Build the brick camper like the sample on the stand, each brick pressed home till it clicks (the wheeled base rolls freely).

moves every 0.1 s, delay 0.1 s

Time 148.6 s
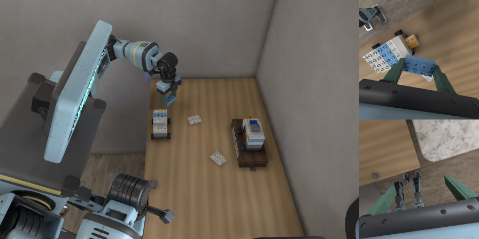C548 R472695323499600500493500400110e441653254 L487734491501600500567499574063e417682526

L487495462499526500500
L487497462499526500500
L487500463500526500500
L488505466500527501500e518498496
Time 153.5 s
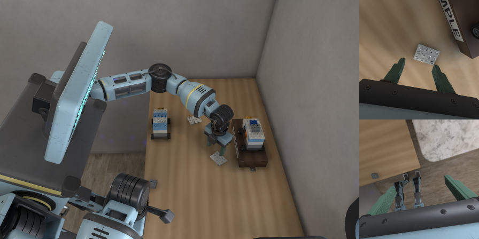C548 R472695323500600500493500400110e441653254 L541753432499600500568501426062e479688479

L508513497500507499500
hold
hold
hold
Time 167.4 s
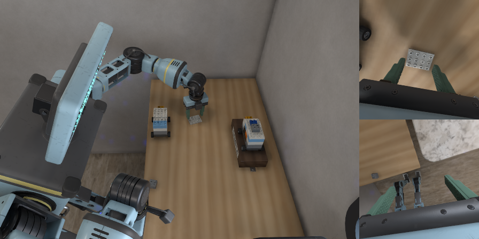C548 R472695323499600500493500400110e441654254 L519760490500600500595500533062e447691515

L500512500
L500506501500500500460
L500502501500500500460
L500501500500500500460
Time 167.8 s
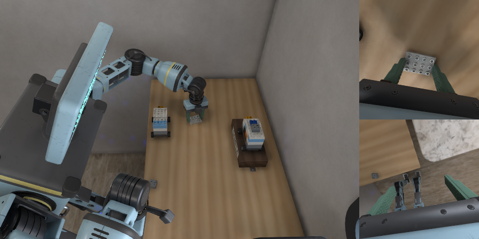C548 R472695323499600500493500400110e441654254 L519765490500600500595500532057e448693514

L500501500500500500490
L500500500500500500490
L499494500500500500490
L498484500
L494470497500503500500
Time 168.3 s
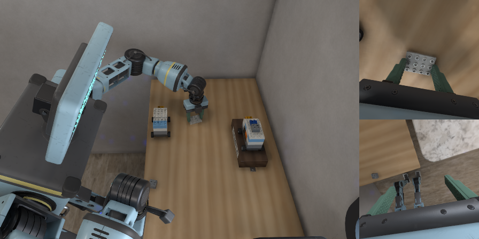C548 R472695323499600500493500400110e441654254 L519764490500600500595500532056e448693514

L487460492500506500500
L477457487500507500500
L468460482500507500500
L461465479500507501500
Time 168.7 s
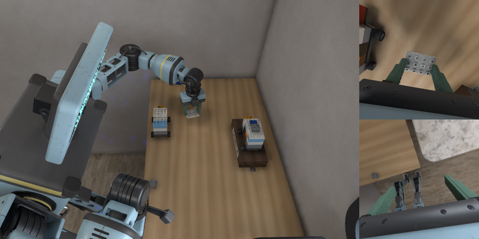C548 R472695323499600500493500400110e441654254 L514749487501600500597500526056e443688518

L457470477500507501500
L454476475500508501500
L453481475500508501500
L455490475500507501500
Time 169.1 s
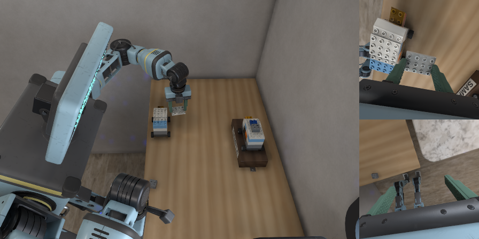C548 R472695323499600500493500400110e441654254 L496735477501600500599499515056e433684522

L459500477500506501500
L471510484500506501500
L484515491499505501500
L494511496
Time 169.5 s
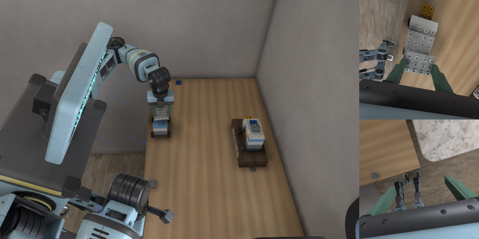C548 R472695323499600500493500400110e441654254 L479734467500600501600500505056e427684524

hold
hold
hold
L500501497
L500502495
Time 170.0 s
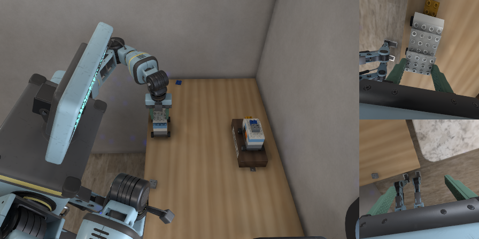C548 R472695323499600500493500400110e441654254 L477737466500600500600500503056e426684524

L500506497
L500509499
L500508501
L500506501
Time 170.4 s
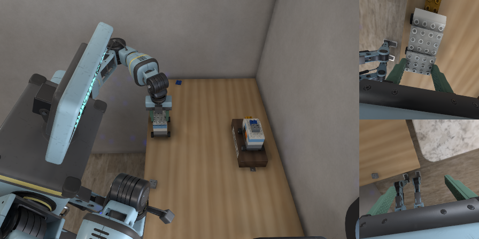C548 R472695323499600500493500400110e441654254 L477739465500600500600500503056e428685524

L500506501e499497501
L500509500
L500512500
L499514501
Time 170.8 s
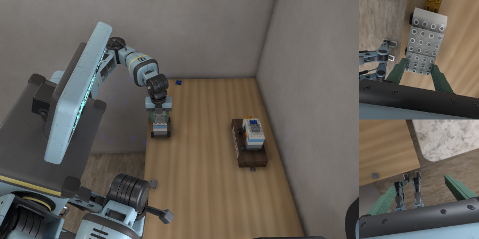C548 R472695323500600500493500400110e441653254 L477740465500600500600500503056e427684524

L499515501
L499515501500500502500
L499518501
L499520501
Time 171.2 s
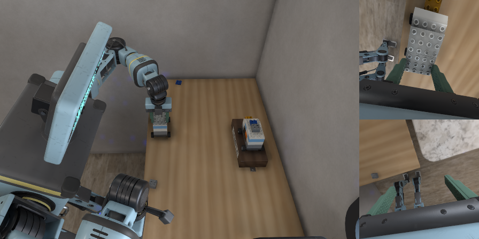C548 R472695323500600500493500400110e441654254 L477741465500600500600500503056e428684524

hold
hold
hold
L500511502500500501500
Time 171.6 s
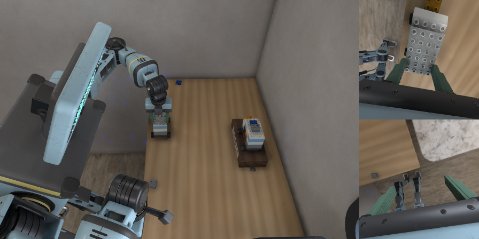C548 R471695323500600500493500400110e441654254 L477741465500600500600500503056e428684524

L500503503500500501513
L500501502
L500501501500501500500
hold
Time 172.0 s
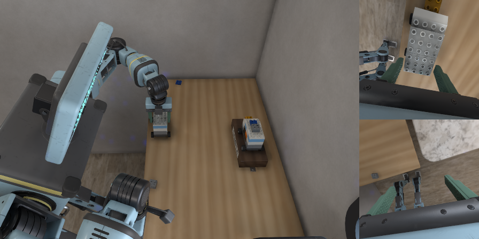C548 R472695323499600500493500400110e441654254 L477741465500600500600500503069e427685524

L500498500
L500494500
L501489503
L504484517502501500500
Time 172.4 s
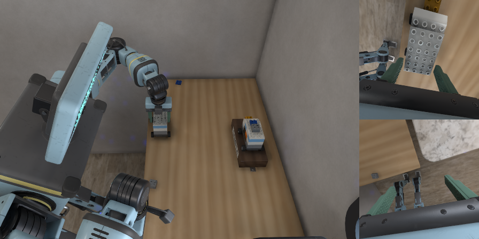C548 R472695323500600500493500400110e441654254 L477740465500600500600500502069e427684524

L508482534504502499500
L511489548505503499500
L512499556505504499495
L512505558505504499500
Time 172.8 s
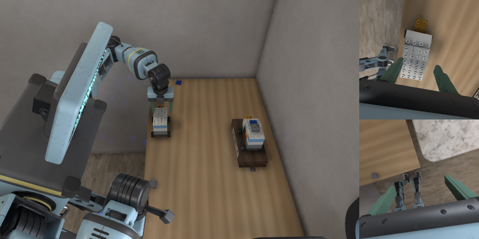C548 R472695323500600500493500400110e441654254 L481734479501600505600499499069e421683526

L513507558506504499495
L514509557506503499500
L513511557506503499500
L513513557506504499500
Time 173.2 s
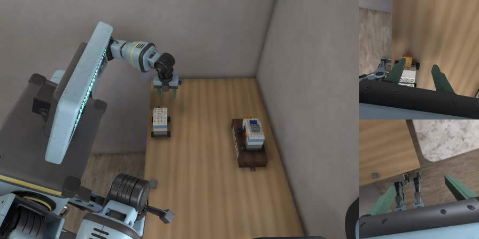C548 R472695323500600500493500400110e441654254 L486737504502599513600498493059e413682527

L513514557506504499494
L513514557506503499500
L513515556506503499495
L514518556506504499500
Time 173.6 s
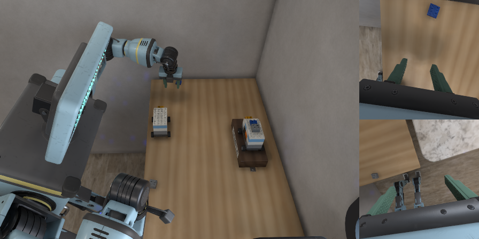C548 R472695323500600500493500400110e441654254 L491742529504598521599499488053e412682527

L514519555506504499500
L513520550506503499500
L511521544505503499500
L508520532505503499500
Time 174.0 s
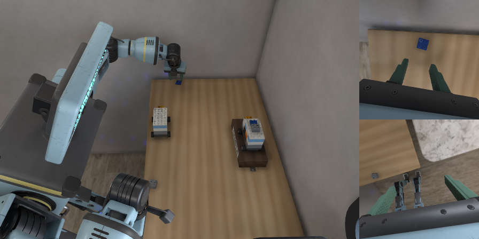C548 R472695323500600500493500400110e441654254 L496750553505596528598500482048e418685526

L506517520504502499500
L504510509503501499500
hold
hold
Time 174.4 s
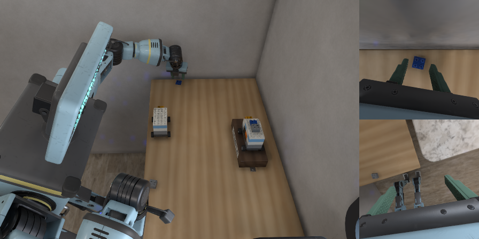C548 R472695323499600500493500400110e441654254 L498757563507594533598500479048e422687525

L500500499
L500502499
L501508500500501500500
L502514500
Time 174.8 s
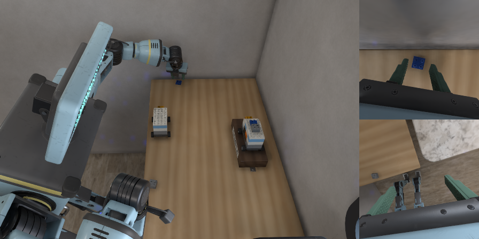C548 R472695323499600500493500400110e441654254 L498757563507594534598500479048e422687525

L501517500499501500500
L500517499
L500512499500500500500
L500506500
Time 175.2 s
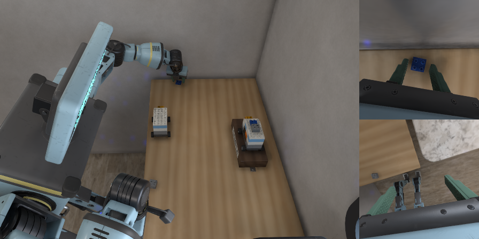C548 R472695323499600500493500400110e441654254 L499764563508594533597500478048e424689525

L500502500
hold
hold
L500500500500500500460
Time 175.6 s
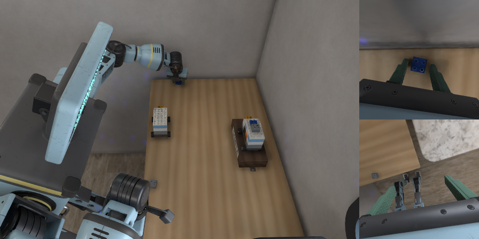C548 R472695323499600500493500400110e441654254 L499765563508594533597500478048e424689525

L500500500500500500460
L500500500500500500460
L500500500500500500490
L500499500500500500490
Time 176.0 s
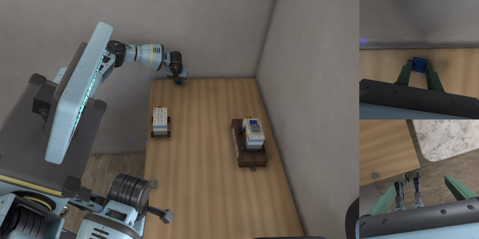C548 R472695323499600500493500400110e441654254 L499765563508594533597500478031e424689525

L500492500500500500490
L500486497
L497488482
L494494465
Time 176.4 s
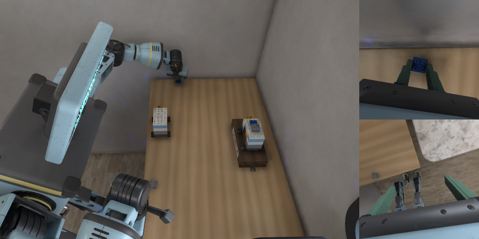C548 R472695323499600500493500400110e441654254 L499762562508594533598500478031e423688525

L492499455
L492501453500499501500
L493503463
L496505476
